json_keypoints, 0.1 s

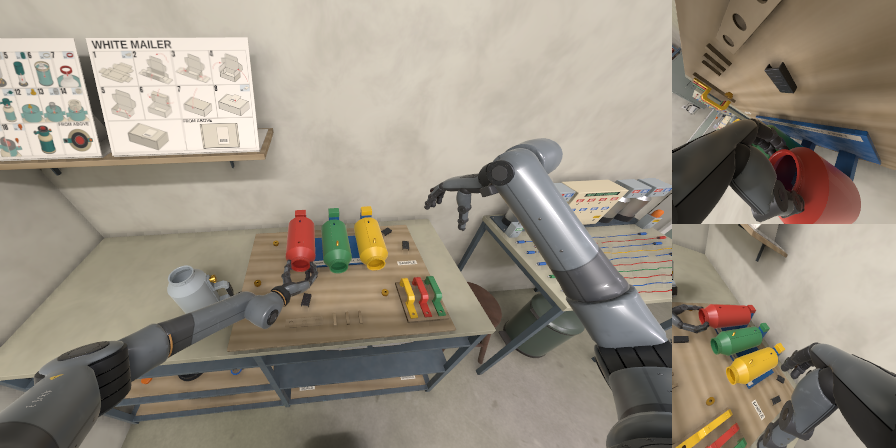R 588 -342 408, 0 1 -100, 91 41 0, 88, tips 17 -6 124, 28 99 125, 6 99 125, -17 99 122. L 664 81 133, 100 -4 8, -1 84 54, 59, tips 17 -10 124, 27 -83 125, 6 -88 125, -16 -80 121. Base. Head -5 41. Camera 135 -7 794, 75 -6 -66, -9 -100 0
{"right": {"points": [588.3, -343.3, 528.1, 538.9, -364.7, 408.1, 637.1, -320.0, 408.1], "thumb": [16.5, -5.7, 123.9], "index": [28.3, 98.6, 124.8], "middle": [5.6, 98.7, 124.6], "ring": [-17.2, 98.5, 121.5]}, "left": {"points": [544.8, 85.7, 123.0, 663.7, 114.6, 154.6, 664.8, 47.8, 111.8], "thumb": [16.8, -9.9, 123.6], "index": [26.9, -83.5, 124.6], "middle": [5.6, -87.9, 124.7], "ring": [-15.5, -79.9, 121.1]}, "base": [0.0, 0.0, 0.000], "head": [-0.086, 0.721]}

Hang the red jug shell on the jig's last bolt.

{"right": {"points": [587.7, -343.2, 528.4, 538.2, -364.7, 408.3, 636.7, -319.8, 408.5], "thumb": [16.6, -6.2, 123.9], "index": [28.6, 98.6, 124.8], "middle": [5.6, 99.2, 124.5], "ring": [-17.0, 98.7, 121.5]}, "left": {"points": [544.7, 86.3, 113.5, 663.6, 109.2, 142.0, 664.8, 54.6, 107.1], "thumb": [22.8, -65.9, 101.7], "index": [24.0, -49.3, 116.3], "middle": [5.6, -66.9, 120.2], "ring": [-15.5, -71.5, 119.8]}, "head": [-0.085, 0.721]}
